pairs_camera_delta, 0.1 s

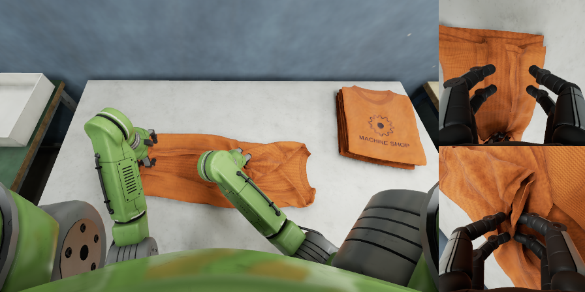R 72 65 749, 32 5 95, -59 79 15, 9, tips 18 -16 143, 18 10 142, -18 10 142, -18 -10 142. L -241 16 691, 0 21 98, 1 -98 21, 50, tips 18 33 147, 18 -33 147, -18 -33 146, -18 33 147. Base. Head 0 63. Camera 725, 0 -45 -89

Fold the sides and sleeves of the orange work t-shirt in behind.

R: position x=+0 y=+0 z=+0 grip=+5 thumb thumb_x=+0 thumb_y=-1 thumb_z=+2 index index_x=+0 index_y=+4 index_z=+4 middle middle_x=+0 middle_y=+3 middle_z=+3 ring ring_x=+0 ring_y=-4 ring_z=+4 | L: position x=+0 y=+0 z=+0 grip=+1 thumb thumb_x=+0 thumb_y=+0 thumb_z=+0 index index_x=+0 index_y=+0 index_z=+0 middle middle_x=+0 middle_y=+0 middle_z=+0 ring ring_x=+0 ring_y=+0 ring_z=+0 | base forward=+0 left=+0 turn_left=+0.0
